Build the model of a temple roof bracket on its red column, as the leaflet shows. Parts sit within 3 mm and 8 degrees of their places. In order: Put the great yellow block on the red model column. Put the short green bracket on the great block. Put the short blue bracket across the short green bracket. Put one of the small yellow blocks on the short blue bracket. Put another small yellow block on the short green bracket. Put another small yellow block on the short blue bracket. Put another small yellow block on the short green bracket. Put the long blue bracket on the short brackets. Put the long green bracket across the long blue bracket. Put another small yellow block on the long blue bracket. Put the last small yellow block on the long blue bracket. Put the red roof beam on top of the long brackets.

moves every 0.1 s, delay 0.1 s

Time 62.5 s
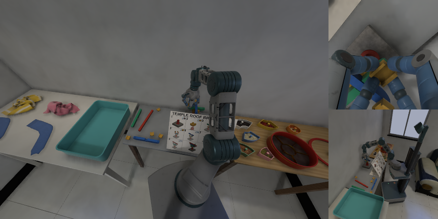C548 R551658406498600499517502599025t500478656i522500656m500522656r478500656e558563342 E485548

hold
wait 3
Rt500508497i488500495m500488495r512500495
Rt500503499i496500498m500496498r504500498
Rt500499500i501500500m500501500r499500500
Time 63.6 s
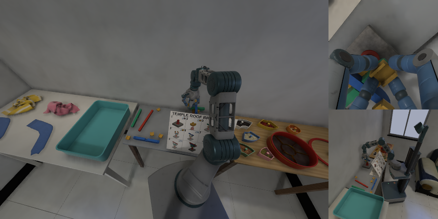C548 R551658406498600499517502599031t500475657i525500656m500525657r475500656e558563342 E485548

hold
Rt500497501
hold
hold
hold
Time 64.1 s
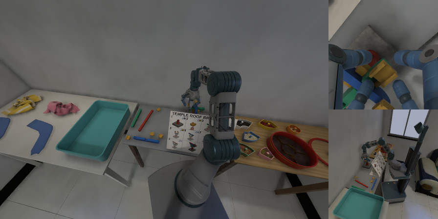C548 R551659406498600499517502599053t500464658i536500657m500536658r465500657e558563342 E485548

R500499500
R500493500
R500486500
R497478499
R492474499
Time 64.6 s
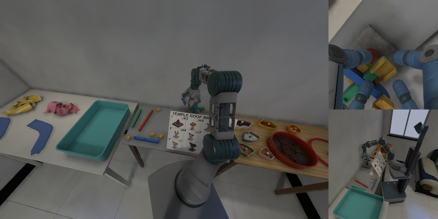C548 R551655406498600499517502599053t500464658i536500657m500536658r465500657e558562341 E485548

R478481497
R464494495
R454507493e482501501
R451515492e481504504
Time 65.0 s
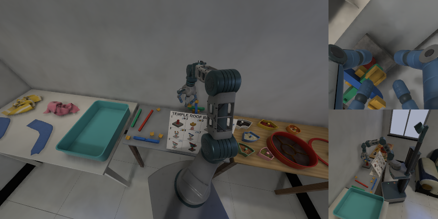C548 R540649405498600499517501599053t500464658i536500657m500536658r465500657e554560338 E485548

R450520492
R449521492
R450521492500498500500
R451521491500496500500
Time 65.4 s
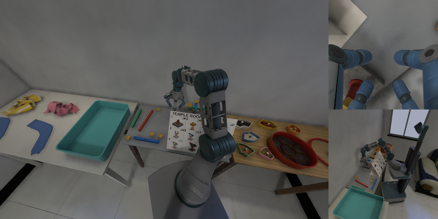C548 R518657401499600498516502599053t500464658i536500657m500536658r465500657e544561340 E485548

R452522489499494499500
R452522486499492499500
R455523480500490499500
R460523474500490499500
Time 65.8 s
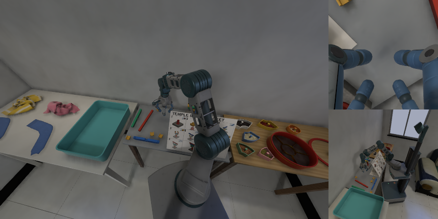C548 R498667395501600497507503600053t500464658i536500657m500536658r465500657e532564344 E485548

R470521465499490499500
R481520457499490499500
R496516452499490499500e499494480
R507514450499491499500e506494478
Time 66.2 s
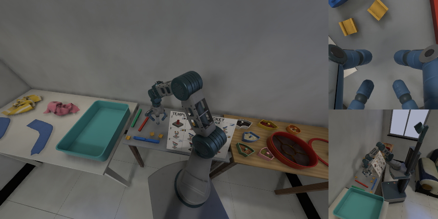C548 R487676379503600497492504600053t500464658i536500657m500536658r465500657e522565341 E485548

R513517453499492500500
R512521458499492500500
R507523472499494499500
R504522486
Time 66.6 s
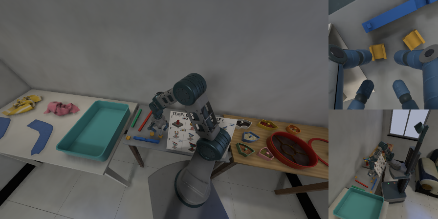C548 R492684360505600497480504598053t500464658i536500657m500536658r465500657e524563333 E485548

R501514495499499500500
R501506498
hold
hold
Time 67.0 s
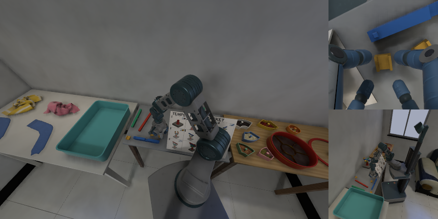C548 R493689358505600496478505597053t500464658i536500657m500536658r465500657e521565334 E485548

hold
R500503500
R500508500
R500513500
R500516500
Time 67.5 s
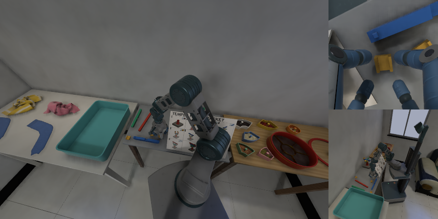C548 R493691358505600496478505597053t500464658i536500657m500536658r465500657e520566334 E485548

R500515500
R500512500
R501507500
R500503500
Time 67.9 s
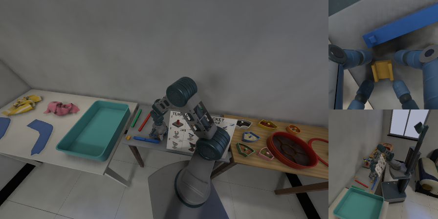C548 R493697358506600496478506597053t500464658i536500657m500536658r465500657e517570337 E485548

hold
hold
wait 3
R501500500
hold
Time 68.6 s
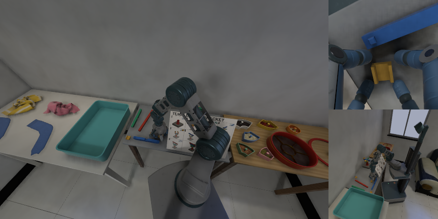C548 R493698358505600496478505597053t500464658i536500657m500536658r465500657e517570337 E485548

hold
hold
Rt500513500i488500500m500488500r512500500
hold
Rt500513500i488500500m500487500r512500500
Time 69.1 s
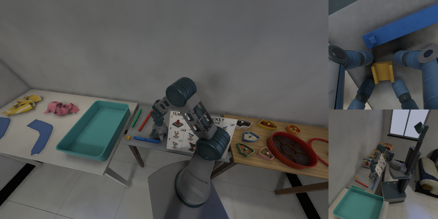C548 R493698358505600496478505597043t500469658i531500658m500531658r469500658e517570337 E485548

Rt500503499i497500499m500496499r503500499
Rt500507497i490500496m500489496r510500496
Rt500511495i484500493m500484492r516500493
Rt500512494i482500492m500482491r517500492
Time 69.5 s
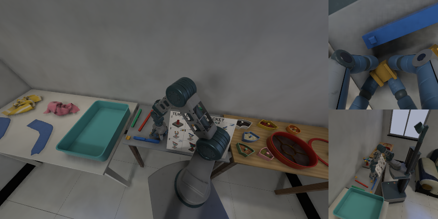C548 R493698358505600496478505597027t500477657i523500657m500523657r477500657e517570337 E485548

Rt500511495
Ri484500492
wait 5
R500496500
R500491500
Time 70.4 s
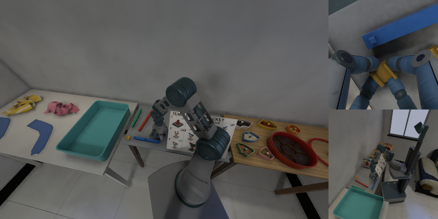C548 R493698358505600496478505597025t500479656i522500656m500523657r478500656e517570337 E485548

R500484504499501500500
R500478513
R500476526500501500500
R499478540500502500500
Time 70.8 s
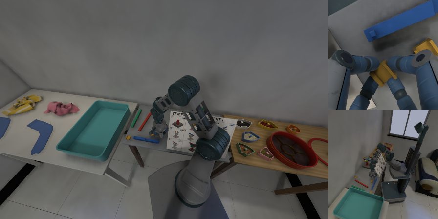C548 R493691360505600495479506598025t500479656i522500656m500523657r478500656e520567336 E485548

R500481548500503500500
R503483550500503499500
R511480545500503499500
R521476538501504500500
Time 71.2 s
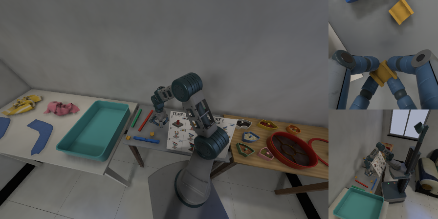C548 R493683379505600495483506598025t500479656i522500656m500522657r478500656e523568342 E485548

R531473529501504500500e524495500
R539471520500504500500e529493495
R542471512500504500500
R544472506500504500500
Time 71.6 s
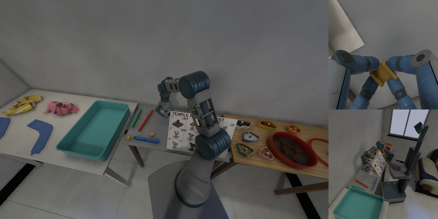C548 R505671392505600495488506599025t500479656i522500656m500522657r478500656e532566344 E485548

R545472501500504500500
R545472498500504499500
R546473497500504499500
R545474497500504500500
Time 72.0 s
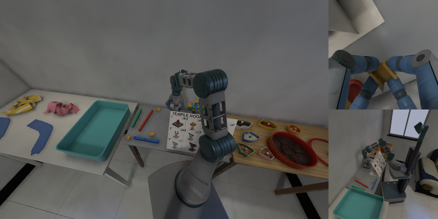C548 R524659393504600495494505600025t500479656i522500656m500522657r478500656e544560338 E485548

R546474496500504500500
R546473495500504499500
R545477495499503499500
R546483496499503500500
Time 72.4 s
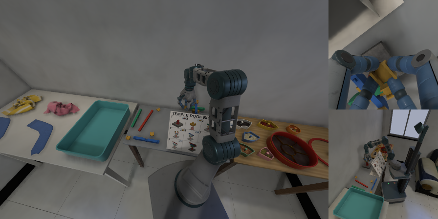C548 R543648392504600495500505600025t500479656i522500656m500522657r478500656e555556330 E485548

R541497497500503500500
R531514497500503499500
R518525498
R508527500
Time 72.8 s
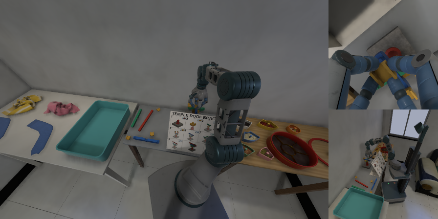C548 R560646391504600495504505600025t500479656i522500656m500522657r478500656e561555327 E485548

R502519500e504506505
R500510500
hold
hold
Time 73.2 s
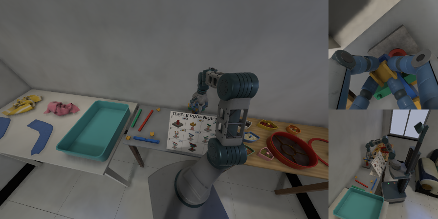C548 R563655391504600494504506600025t500479656i522500656m500522657r478500656e563558330 E485548

hold
hold
R500502498502500501500
R500505497503499502500
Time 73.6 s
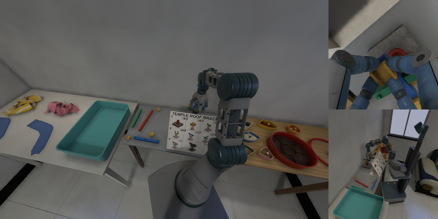C548 R563655391504600495504505600025t500479656i522500656m500522657r478500656e563558330 E485548

R500506497502499502500
R499506499
R499506500
R500505500
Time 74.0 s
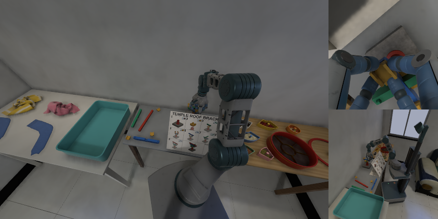C548 R562658390502600497503503600025t500479656i522500656m500522657r478500656e564558328 E485548

hold
R500501500
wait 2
Rt500505498i492500496m500491496r508500496
Rt500501500i501500500m500501500r501500500
Rt500498500i502500500m500502500r498500500
Rt500496500i504500500m500504500r496500500
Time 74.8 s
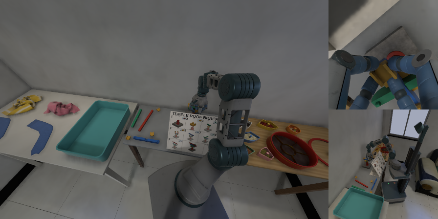C548 R562659390502600497503503600026t500478657i523500657m500523657r477500656e564558329 E485548

Rt500493500i506500500m500505500r493500500
Rt500493500i506500500m500506500r493500500
Ri504500501r496500501
hold
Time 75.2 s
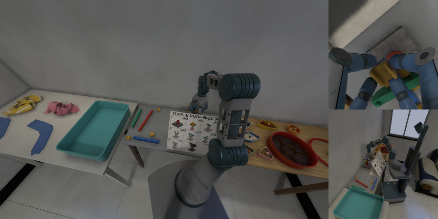C548 R562659390502600497503503600038t500472657i528500657m500528657r472500657e564558329 E485548

hold
hold
R500497500
R500490500t500500501
R498481500
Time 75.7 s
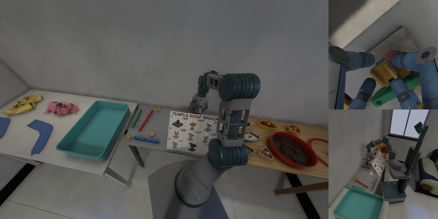C548 R562658390502600497503503600043t500469657i530500658m500531657r470500657e564558329 E485548

R494473501501499500500
R483476504500497500500
R467488507500495500500
R454502510500493500500
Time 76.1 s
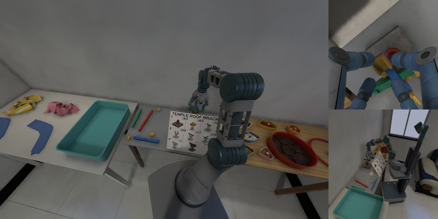C548 R559649391502600498501502600043t500469658i530500658m500531657r470500658e562556326 E485548

R448512511500491500500
R447518511501490500500
R448520513501489500500
R449520516501489501500r499500500
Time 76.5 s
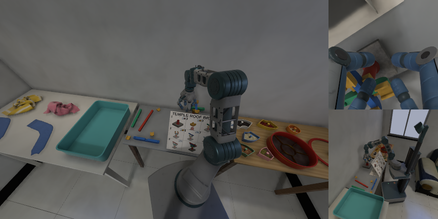C548 R538653395503600498489502599043t500469658i530500658m500531657r470500658e553557332 E485548

R450520520501488501500
R452520523501488500500
R454520526501488500500e470524528
R456521530501488500500
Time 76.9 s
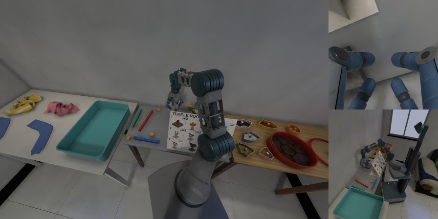C548 R517661403503600499472501596043t500469658i530500658m500531657r469500658e539563343 E485548

R459520533501488501500
R460521536502489501500
R462523536502489500500
R466528533502490500500
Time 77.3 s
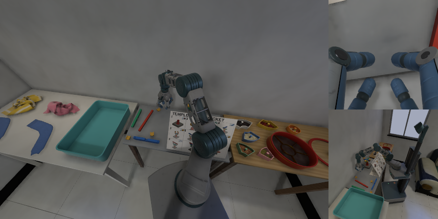C548 R499670416502600500456501590043t500469658i530500658m500531657r469500658e526576356 E485548

R470534529502491500500
R479535521502493500500
R489531512501495500500
R497522505
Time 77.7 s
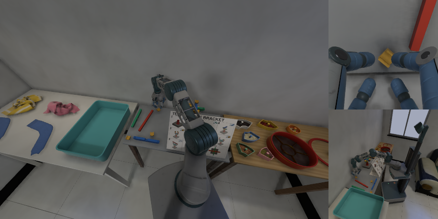C548 R486683427502600502444500583043t500469658i530500658m500531657r469500658e513591366 E485548

R501511502
hold
hold
hold
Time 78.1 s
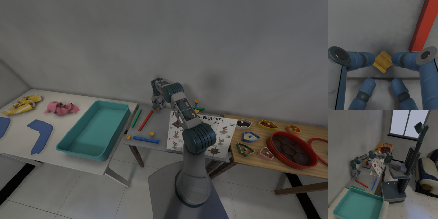C548 R485689429502600502443500582043t500469658i530500658m500531657r469500658e512596368 E485548

R500503500501500500500t500503499i497500499m500498499r503500499
R500508500t500507498i491500497m500492498r509500497
R500513500t500503499i496500499m500497499r504500499
R500516500500499500500t500506498i491500497m500492497r509500497
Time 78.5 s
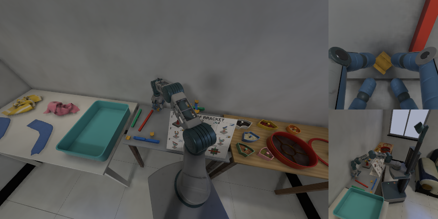C548 R485691429502600503443499582038t500472657i528500657m500529656r472500657e512596368 E485548

R500515500t500497501i504500502m500502502r497500502
R499512500
R499506500i506500502
R500503499m500502501r497500501
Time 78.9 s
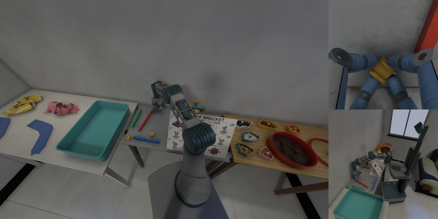C548 R484697429502600503442499581035t500473657i526500657m500527657r474500657e511600369 E485548

Ri501500500
hold
hold
Rt500505500i495500500m500494500r506500500
hold
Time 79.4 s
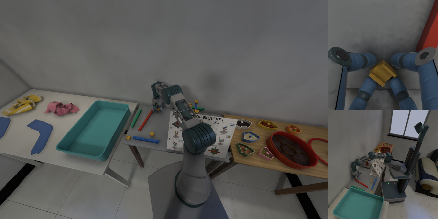C548 R485698429502600503442499581038t500471657i529500657m500528658r471500658e511600369 E485548

Rt500505500i495500500
Rt500505500i495500500m500494500r506500500
Rt500505500i495500500
Rt500503499i496500498m500495498r505500498
Rt500507496i489500495m500488494r512500494
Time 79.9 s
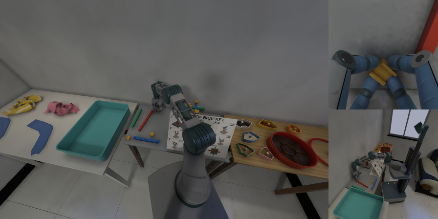C548 R484697429502600503442499581027t500477658i523500658m500523659r477500659e511600369 E485548

Rt500511494i483500491m500481490r518500490
Rt500511494i482500491m500481490r518500490
hold
hold
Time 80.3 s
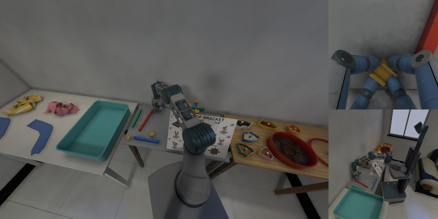C548 R485698429502600503442499581024t500478657i522500657m500521658r479500657e511600369 E485548

hold
R500499500
R500493500
R500485500e504493496
R502472499500499500500e507487494
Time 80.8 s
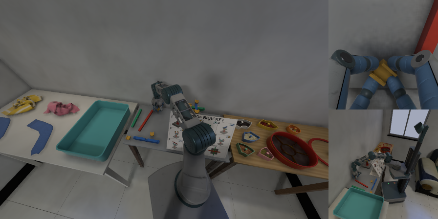C548 R484697429502600503442499581024t500478657i522500657m500521658r479500657e511599368 E485548

R504461499500497501500
R509453495500495500500
R515449491500492500500
R524453485499491500500
